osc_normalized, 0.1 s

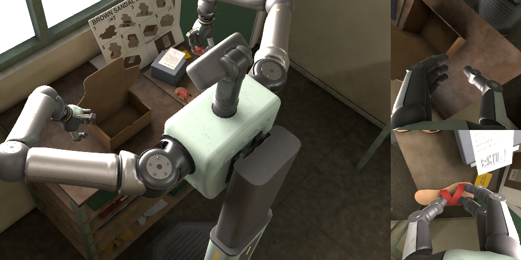R 522 -482 983, 1 0 -100, 100 1 1, 15, tips 0 -25 144, 23 25 147, 0 7 147, -23 23 146. L 508 156 1015, -1 -43 -90, -57 75 -35, 30, tips 0 25 145, 23 -23 146, 0 -23 146, -23 -23 147. Base. Camera -338 644 2348, 35 -47 -81, -73 -68 8

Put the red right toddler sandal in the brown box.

[-0.010, 0.122, 0.001, 0.001, 0.001, 0.151, 0.99, 0.000, 0.000, 0.000, 0.000, 0.000, 0.000, 0.000, 0.000, 0.000, 0.000, 0.000, 0.000, 0.002, -0.001, -0.001, 0.000, 0.000, 0.000, 0.53, 0.000, 0.000, 0.000, 0.000, 0.000, 0.000, 0.000, 0.000, 0.000, 0.000, 0.000, 0.000, 0.000, 0.000, 0.000]
